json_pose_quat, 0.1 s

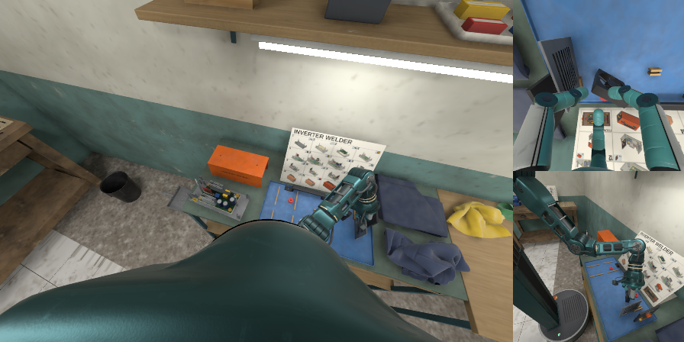R 433 -351 114, 11 -8 -99, 62 78 0, 37, tips 0 -27 152, 23 13 153, -24 14 152. Base. Camera 98 13 843, 53 10 -84, 19 -98 0
{"arm": {"position": [0.433, -0.351, 0.114], "rotation": [0.066, 0.330, 0.942, -0.022], "gripper": 0.037, "thumb": [0.000, -0.027, 0.152], "index": [0.023, 0.013, 0.153], "middle": [-0.024, 0.014, 0.152]}, "base": [0.000, 0.000, 0.000]}

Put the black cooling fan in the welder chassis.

{"arm": {"position": [0.433, -0.350, 0.109], "index": [0.023, 0.014, 0.153], "middle": [-0.024, 0.013, 0.153]}}
